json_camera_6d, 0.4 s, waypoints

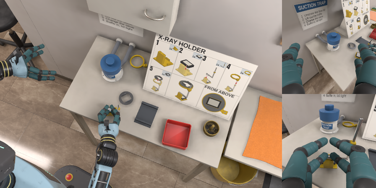R -136 70 1251, -2 -80 61, 100 -2 0, 2, tips 18 -10 131, 19 9 131, -19 9 131, -19 -9 131. L -372 -124 1132, 80 -22 55, 46 82 -34, 112, tips 19 66 131, 19 -66 131, -19 -66 131, -19 66 131. Base. Camera 1252, 0 -38 -92
{"right": {"position": [-0.136, 0.070, 1.251], "rotation": [-0.012, -0.605, -0.796, 1.000, -0.021, 0.001], "gripper": 0.002, "thumb": [0.018, -0.010, 0.131], "index": [0.019, 0.009, 0.131], "middle": [-0.019, 0.009, 0.131], "ring": [-0.019, -0.009, 0.131]}, "left": {"position": [-0.372, -0.124, 1.132], "rotation": [0.379, -0.527, -0.761, 0.457, 0.822, -0.341], "gripper": 0.112, "thumb": [0.019, 0.066, 0.131], "index": [0.019, -0.066, 0.131], "middle": [-0.019, -0.066, 0.131], "ring": [-0.019, 0.066, 0.131]}, "base": [0.000, 0.000, 0.000]}

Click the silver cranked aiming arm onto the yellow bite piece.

{"right": {"position": [-0.136, 0.075, 1.265], "rotation": [-0.012, -0.608, -0.794, 1.000, -0.021, 0.001], "gripper": 0.003, "thumb": [0.018, -0.010, 0.131], "index": [0.019, 0.009, 0.131], "middle": [-0.019, 0.010, 0.131], "ring": [-0.019, -0.009, 0.131]}, "left": {"position": [-0.372, -0.123, 1.130], "rotation": [0.380, -0.526, -0.761, 0.457, 0.822, -0.340], "gripper": 0.112, "thumb": [0.019, 0.066, 0.131], "index": [0.019, -0.066, 0.131], "middle": [-0.019, -0.066, 0.131], "ring": [-0.019, 0.066, 0.131]}, "base": [0.000, 0.000, 0.000]}
